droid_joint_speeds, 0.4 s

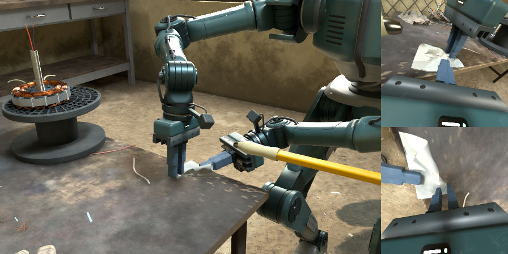R joints 72 54 -83 99 73 -79 -47, 488 -268 15, 12 0 -99, 99 5 12, 14. L joints 56 -11 -110 80 -25 -73 103, 438 -222 13, 88 -44 -19, -45 -89 -2, 0. Torso joints 124. Camera 1075 221 432, -74 -56 -38, -60 80 -2

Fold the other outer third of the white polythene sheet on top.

[0.15, -0.14, 0.06, -0.09, 0.20, -0.32, 0.02, 0.58, 0.00, 0.00, 0.00, 0.00, 0.00, 0.00, 0.00, 1.00, 0.000]
